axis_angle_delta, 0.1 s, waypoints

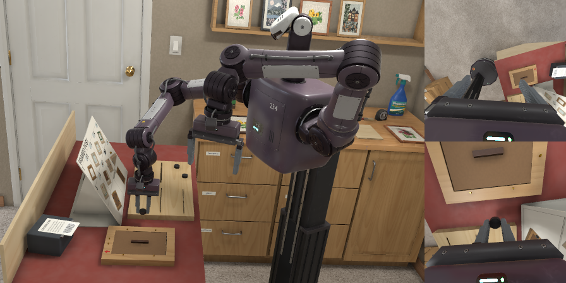R 434 -261 66, 0 0 -100, 90 -43 0, 25. L 424 181 469, 0 0 -100, 70 -71 0, 110. Base. Camera 985 1108 1020, -47 -78 -41, -88 47 9

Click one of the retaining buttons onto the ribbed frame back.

right position: 3.1 4.1 0.2; rotation: 0.42 0.50 -0.75 0.5; gripper: 0.0
left position: -0.1 0.0 0.0; rotation: -0.99 -0.13 -0.11 0.1
base: 0.0 0.0 0.0
